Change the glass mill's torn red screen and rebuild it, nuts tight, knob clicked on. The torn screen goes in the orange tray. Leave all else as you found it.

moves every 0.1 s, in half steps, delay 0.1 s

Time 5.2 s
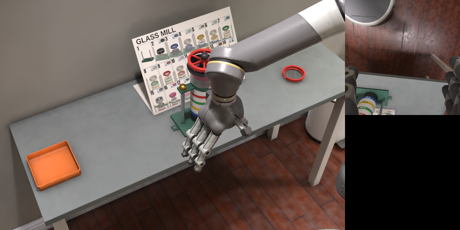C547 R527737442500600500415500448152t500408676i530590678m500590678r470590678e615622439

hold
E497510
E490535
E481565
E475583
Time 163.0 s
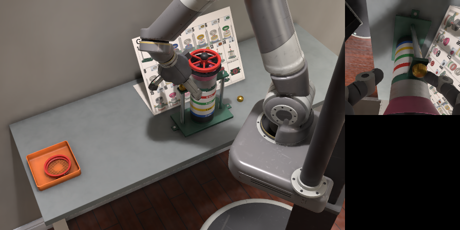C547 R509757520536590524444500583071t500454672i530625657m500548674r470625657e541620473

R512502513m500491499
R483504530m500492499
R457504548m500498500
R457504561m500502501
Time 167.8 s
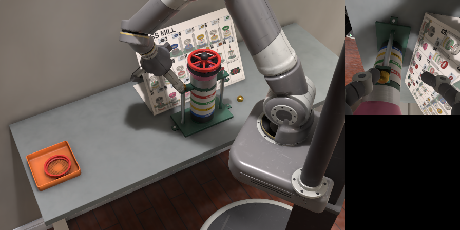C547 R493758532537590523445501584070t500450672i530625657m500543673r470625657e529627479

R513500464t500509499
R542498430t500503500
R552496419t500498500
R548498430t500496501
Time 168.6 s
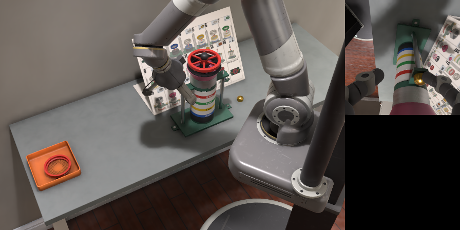C547 R504758516536590525444500583067t500455671i530625657m500546673r470625657e538621471

R520500522m500497501
R524502517m500496501
R526502509m500494501
R528502504
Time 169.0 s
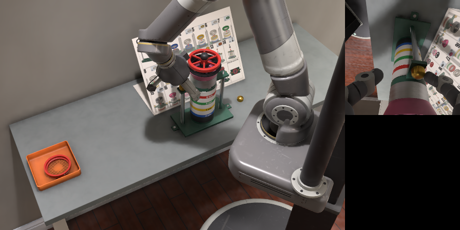C547 R508758520536590525444500583071t500454671i530625657m500549674r470625657e540621472

R524502504m500491500
R512502513m500490499
R482502532
R457504548m500498499
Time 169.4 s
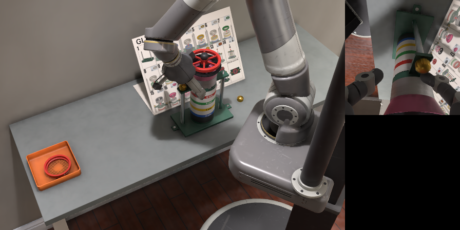C547 R511758522536590524445500583063t500454671i530625657m500541674r470625657e542620472

R458504559m500503500
R469502557m500504500
R479500535
R484500509
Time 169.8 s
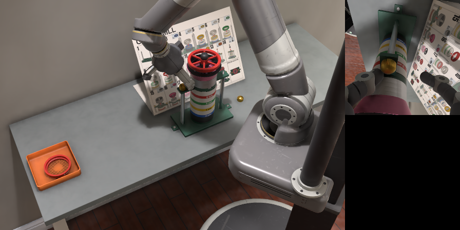C547 R503758534537590523445501584064t500455671i530625657m500542673r470625657e534624478

R483498490
R480500480t500502500
R473500482
R470500489t500505499e490506505
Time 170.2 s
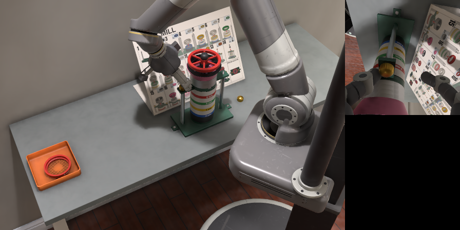C547 R500758532537590524445501583069t500450672i530625657m500543673r470625657e532625478

R470500502t500507499
R471500511t500508499
R473500510t500510499
R482502498t500511498
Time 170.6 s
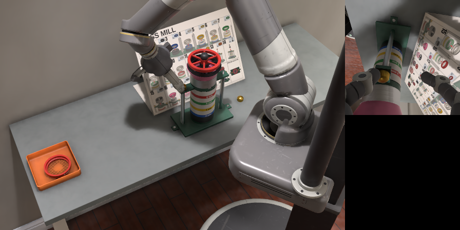C547 R493758532537590524445501584070t500450672i530625657m500543673r470625657e529627479

R513502464t500509499
R542498430t500504499
R552496419t500498500
R548496430t500496501
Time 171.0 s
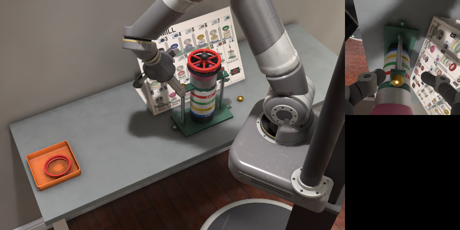C547 R498758522536590524445500583061t500459670i530625657m500543673r470625657e532625476

R536500466t500495501
R524500498t500497501
R515500518
R517500525
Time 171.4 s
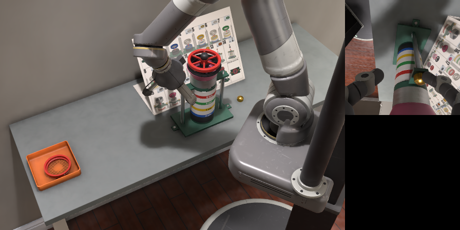C547 R504758516536590525444500583068t500455671i530625657m500546673r470625657e539621472

R519500524m500497500
R524502517
R529502508m500495501
R529502502
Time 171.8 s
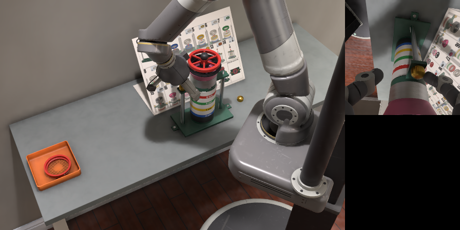C547 R508758520536590524444500583070t500454672i530625657m500548673r470625657e540621473

R521502506m500492500
R512502513m500491499
R484502533m500492499
R460502545m500497500
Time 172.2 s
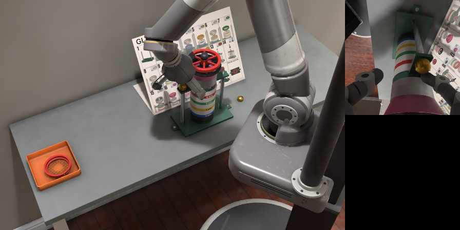C547 R511758522536590524445500583064t500454672i530625657m500542674r470625657e542620473

R468502531m500502500
R490502511
Rm500503500
hold
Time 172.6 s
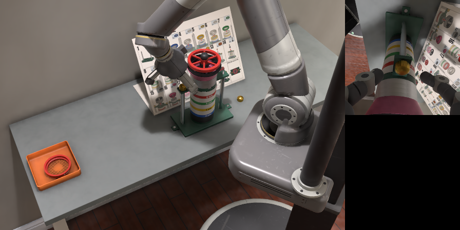C547 R506758528537590524445500584064t500455671i530625657m500542674r470625657e536623476

R496500505
R489500526
R479500546
R476502536
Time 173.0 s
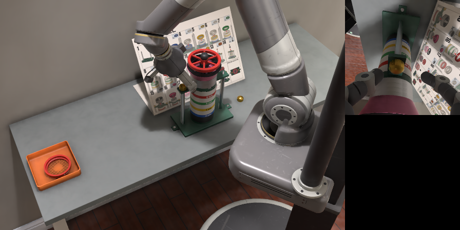C547 R504758532537590524445500583065t500455671i530625657m500543674r470625657e535623477

R481502510
R485498488
R480500480
R473500482t500503499
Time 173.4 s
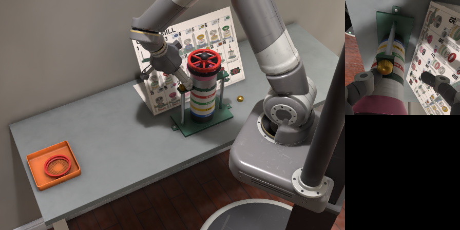C547 R501758533537590524445501583068t500451672i530625657m500543674r470625657e532625479

R468500489t500505499
R468502501t500507499
R469502510t500508499
R473500510t500509499
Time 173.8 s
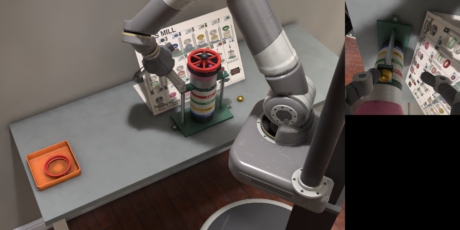C547 R495758531537590524445501584071t500449672i530625657m500543674r470625657e530626479

R484500498t500510499
R513500462t500508499
R543498428t500502500
R552496419t500498500
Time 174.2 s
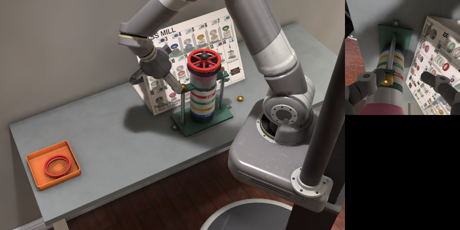C547 R495758526537590524445500584061t500458671i530625657m500543674r470625657e529626478

R548498432t500496501
R535500468
R523500500
R515500518
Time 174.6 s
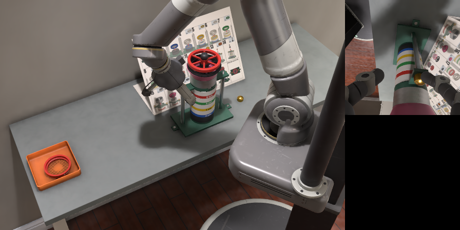C547 R504758515536590525444499583065t500455671i530625657m500544674r470625657e538621471

R517500525
R520500522
R524502517m500497500
R529502508
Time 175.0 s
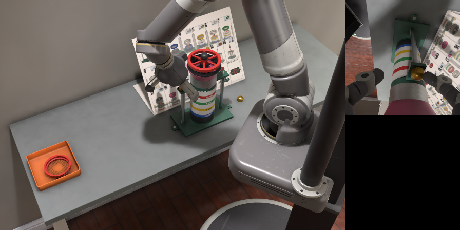C547 R506757519536590525444500583069t500455672i530625657m500547673r470625657e539621472

R528502504m500494500
R523502506m500492500
R510502512m500492500
R483502530m500493500
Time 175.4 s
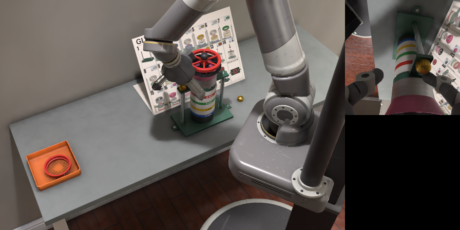C547 R512758521536590524445500583066t500455672i530625657m500544674r470625657e542620472

R459502549m500499500
R458504559m500502500
R467502558m500503500
R479500535
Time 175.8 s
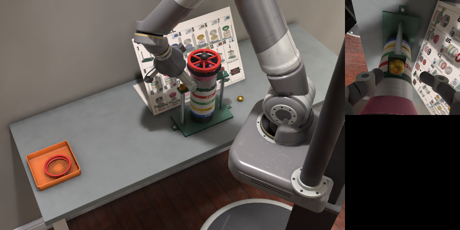C547 R504758532537590524445501584063t500455672i530625657m500541674r470625657e535623477

R484500509
R483500490m500501500
R480500480
R473500480
